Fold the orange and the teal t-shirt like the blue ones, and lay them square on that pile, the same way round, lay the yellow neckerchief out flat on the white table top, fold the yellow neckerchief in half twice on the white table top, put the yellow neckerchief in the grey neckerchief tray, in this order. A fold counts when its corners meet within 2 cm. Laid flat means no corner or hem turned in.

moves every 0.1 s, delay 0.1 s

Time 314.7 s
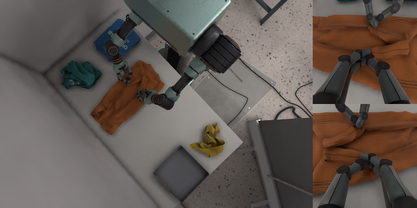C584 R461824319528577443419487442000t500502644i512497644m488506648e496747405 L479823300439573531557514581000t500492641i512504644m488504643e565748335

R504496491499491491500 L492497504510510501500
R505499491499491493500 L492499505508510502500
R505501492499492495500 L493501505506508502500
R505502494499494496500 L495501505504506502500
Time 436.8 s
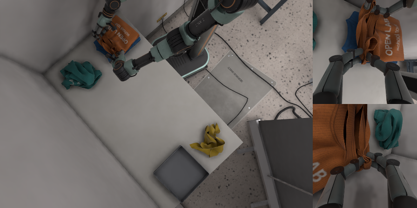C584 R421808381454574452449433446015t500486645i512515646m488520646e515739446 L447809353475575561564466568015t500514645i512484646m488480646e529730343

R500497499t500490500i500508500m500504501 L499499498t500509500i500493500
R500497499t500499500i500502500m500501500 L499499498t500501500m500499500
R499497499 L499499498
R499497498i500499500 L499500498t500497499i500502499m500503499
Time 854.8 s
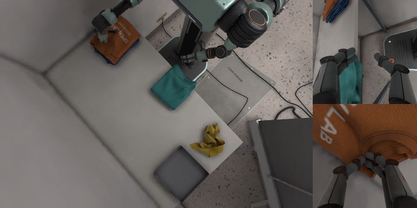C584 R426815383482597513506515401000t500494646i512509646m488506647e495757429 L548821354427568508562562549044t500531646i512470647m488470646e626718382

Ri500495500
Ri500495500
Ri500494500
Rt500509495i500495497m500492496
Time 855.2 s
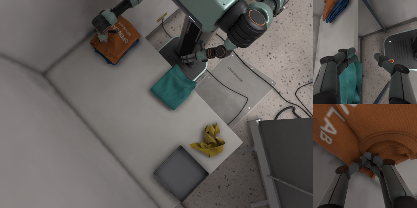C584 R426815383482597513506515401000t500496647i512505647m488504648e495757429 L548821354427568508562562549044t500531646i512470647m488470646e626718382

Rt500520489i500487493m500483492
Rt500529481i500480488m500476486
Rt500529480i500479488m500475485
hold
Rm500479487
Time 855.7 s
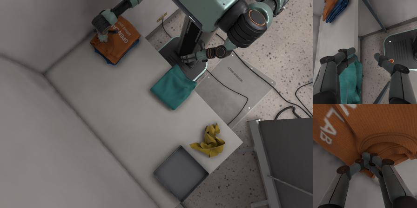C584 R426815383482597513506515401000t500502644i512502646m488499646e495757429 L548821354427568508562562549044t500531646i512470647m488470646e626718382

Rt500522484
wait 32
R500499500
R500497499
R500495498
R500494497
R500495496
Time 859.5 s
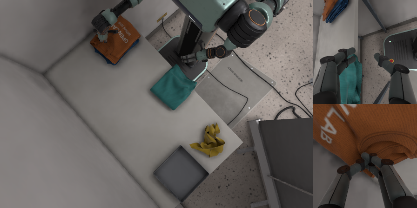C584 R426814383481597513506515401000t500503643i512500645m488497645e494757429 L548821354427568508562562549044t500531646i512470647m488470646e626718382

R499495495
R499495495
R498495495
R498496494
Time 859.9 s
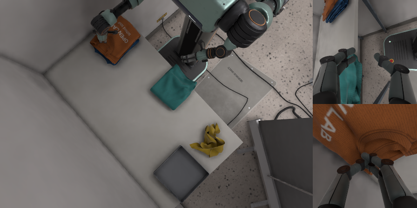C584 R426812381481597513506515401000t500503643i512500645m488497645e494757427 L548821354427568508562562549044t500531646i512470647m488470646e626718382

R498497494
R499498495t500492503i500504502m500507502
Rt500491502i500505502
Rm500507502
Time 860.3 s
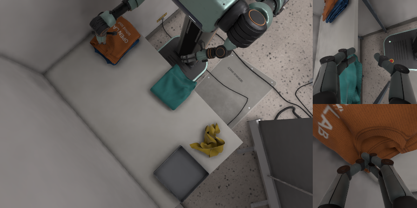C584 R425811379482597513506515401000t500502643i512500645m488498645e494757425 L548821354427568508562562549044t500531646i512470647m488470646e626718382

Rt500493501i500504501
hold
Rt500495501i500503501
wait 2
Rt500496501
hold
R500500500499500500500t500495501i500504501m500507502
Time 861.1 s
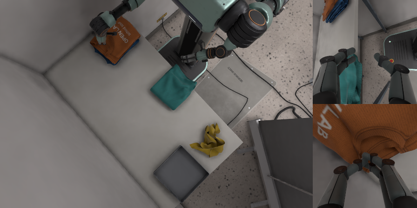C584 R425811379482597513506515401000t500499642i512502645m488499645e494757425 L548821354427568508562562549044t500531646i512470647m488470646e626718382

R499500502498500499500t500489502i500510502m500513503
R499499505496500498500t500479502i500520503m500522503
R499499507495501498500t500473503i500525503
R499499507494501498500t500479502m500521502
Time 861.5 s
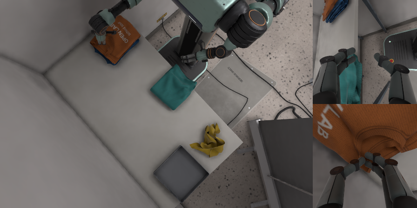C584 R424811380483598510506511401007t500487643i512512647m488511647e492757428 L548821353427568508562562549044t500531646i512470647m488470646e626718382

R499499506494501497500t500490501i500510500m500511500
R499499505494501497500t500498500i500503499
R499499504494502497500i500500499m500502499
R500499503495501498500t500502500m500500499
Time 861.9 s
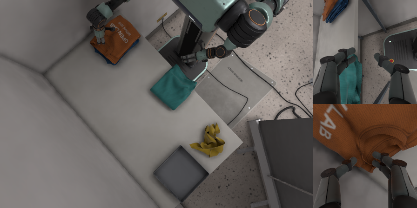C584 R424811382487599502505502400036t500473645i512526647m488525648e488755436 L548821354427568508562562549044t500531646i512470647m488470646e626718382

R500499502496501498500t500502501i500499500m500499500
R500500501497501499500i500499500m500499500
R500501500498500499500m500499500
R500502499i500499500
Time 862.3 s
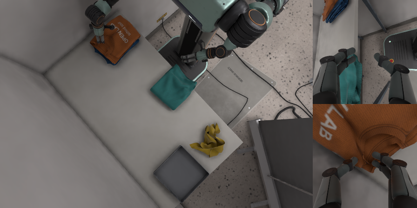C584 R424811383489599497503497400033t500475645i512525647m488525647e486754441 L548821354427568508562562549044t500531646i512470647m488470646e626718382

R500504499t500501500
R500506499i500499500m500499500
R501508500
R501508500
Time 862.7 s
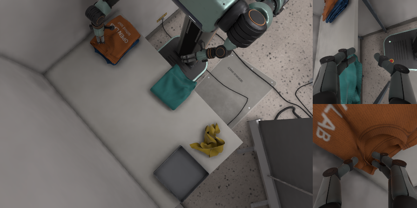C584 R424813383490599496504497400031t500475645i512524647m488524647e486754441 L548821354427568508562562549044t500531646i512470647m488470646e626718382

R500507500
R500505500
hold
hold
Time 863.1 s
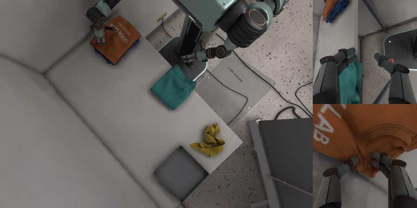C584 R424816383490599496504497400031t500476645i512523647m488524647e487754440 L548821354427568508562562549044t500531646i512470647m488470646e626718382

hold
Ri500499500m500498500
Rt500504501i500494500m500494500
R500501499
Rt500505500i500494500m500494500
Rt500506500i500494500m500494500
Rt500507500i500494500m500494500
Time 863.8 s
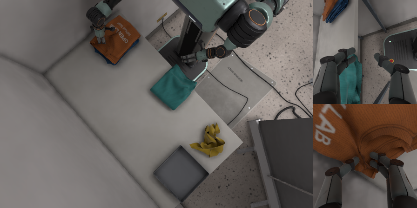C584 R424816383490599496504497400023t500478646i512518647m488518647e487754440 L548821354427568508562562549044t500531646i512470647m488470646e626718382

R500500498i500494500m500494500
Rt500507499i500494499m500493499
Rt500507499i500494499m500493499
Rt500507499i500494499m500494499
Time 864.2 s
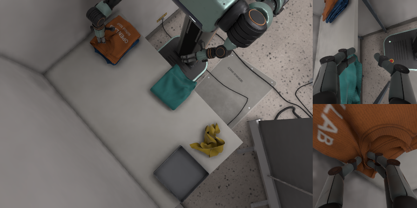C584 R424816382490599496504497400011t500484646i512512647m488512647e487754440 L548821354427568508562562549044t500531646i512470647m488470646e626718382

Rt500506500i500495500m500495500
R500500499t500505500i500496500m500495500
Rt500501499i500495500m500495500
Rt500501499i500494500m500493500
Ri500494499m500493499
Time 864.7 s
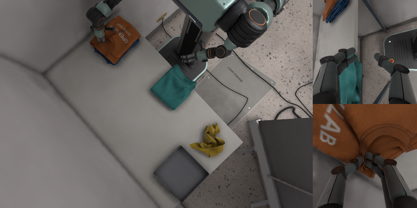C584 R424816382490599496504497400001t500488646i512506647m488506648e487754440 L549821354427568508562562549044t500531646i512470647m488470646e626718382

Rt500504499i500498499m500497499
Rt500515494i500490495m500489494
Rt500526487i500482490m500482489
Rt500532481i500476486m500476485
hold
Rm500476486
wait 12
R500499499
R500498499
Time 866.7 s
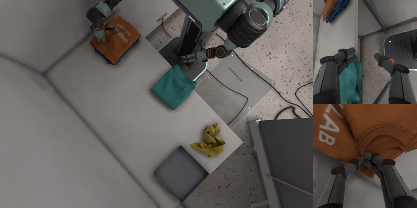C584 R424816382490599496504497400000t500489646i512505647m488504647e487754440 L548821354427568508562562549044t500531646i512470647m488470646e626718382

R500495498
R500492497
R499492495
R499493493
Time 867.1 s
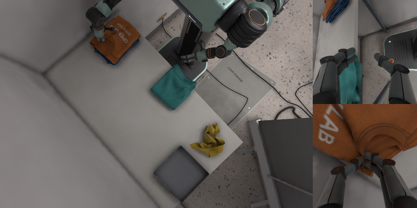C584 R424814381490599496504497400000t500489646i512505647m488504647e487754439 L548821354427568508562562549044t500531646i512470647m488470646e626718382

R498495492
R498496491
R497497491
R497497491
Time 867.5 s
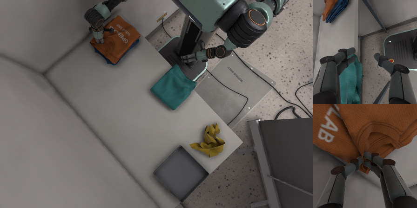C584 R423812378490599496504497400000t500489646i512505647m488504647e486755436 L548821354427568508562562549044t500531646i512470647m488470646e626718382

R497498492
R497498492
R497498492
R497499492
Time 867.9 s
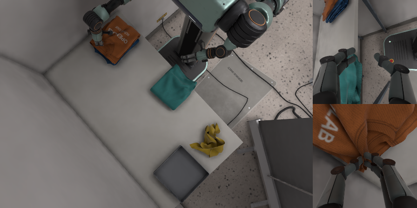C584 R422811375490599496504497400000t500489646i512505647m488504647e485755432 L548821354427568508562562549044t500531646i512470647m488470646e626718382

R497499493
R498499495
hold
hold
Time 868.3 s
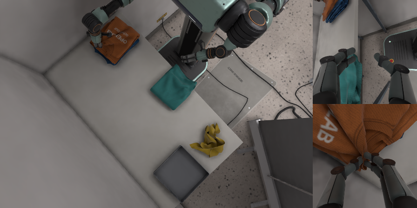C584 R421811372490599496504497400000t500489646i512505647m488504647e484756429 L548821354427568508562562549044t500531646i512470647m488470646e626718382

hold
R499500500
R497500499501500501500
R495499498502500501500
R493499497503500502500
R492499497504500502500
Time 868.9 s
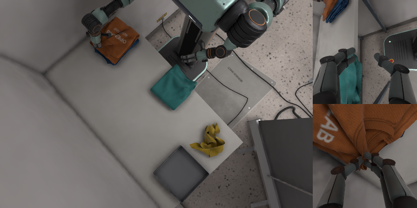C584 R420811372489599497504498400000t500489646i512505647m488504647e484756428 L548821354427568508562562549044t500531646i512470647m488470646e626718382

R492500498504500502500
R492500500503501502500
R493502501
R495504502501500501500
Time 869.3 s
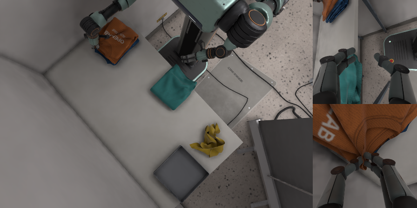C584 R416811372486599503503503400000t500489646i512505647m488504647e483756424 L548821353427568508562562549044t500531646i512470647m488470646e626718382

R496506502
R497505502
R498503501
hold
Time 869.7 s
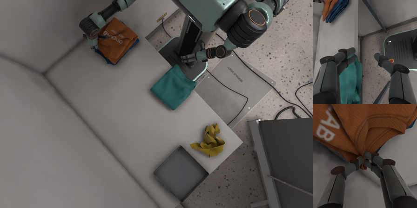C584 R414813372485599503503504400000t500489646i512505647m488504647e482756423 L548821354427568508562562549044t500531646i512470647m488470646e626718382

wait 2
Rt500527484i500480489m500480488
Rt500512492i500495495m500495494
Rt500493498i500513499m500513498
Rt500486500i500519500m500519500
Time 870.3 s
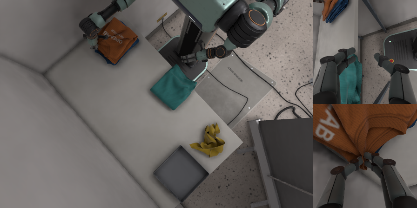C584 R414814372485599503503504400000t500489645i512506646m488506646e481756423 L548821354427568508562562549044t500531646i512470647m488470646e626718382

Rt500483501i500520501m500520501
Rt500488502i500512501m500513501
Rt500496500i500504500m500505500
hold
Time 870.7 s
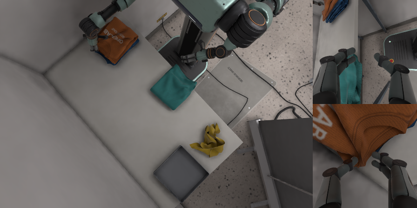C584 R414814372485599503503504400033t500474645i512525647m488524647e481756423 L548821354427568508562562549044t500531646i512470647m488470646e626718382

Rt500501500m500499500
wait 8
R500498501
R500496501
R501495500
R501493500
